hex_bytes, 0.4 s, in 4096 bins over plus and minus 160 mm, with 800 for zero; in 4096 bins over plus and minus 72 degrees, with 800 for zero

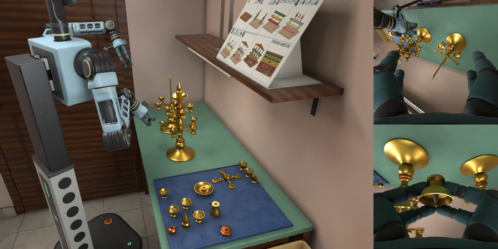R -182 616 1243, 59 76 25, -40 1 92, 15, tips 19 -15 109, 19 16 109, -19 8 105, -19 -8 105. L -354 361 1527, 41 81 -43, -7 50 86, 112, tips 19 66 131, 19 -66 131, -19 -66 131, -19 66 131. Base. Camera 782, 0 45 89, 100 1 0

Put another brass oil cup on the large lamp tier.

443A5B98574A867704FF38008008008008008008008008008008008008038037FE800800800000800800800800800800800800800800800800800800800
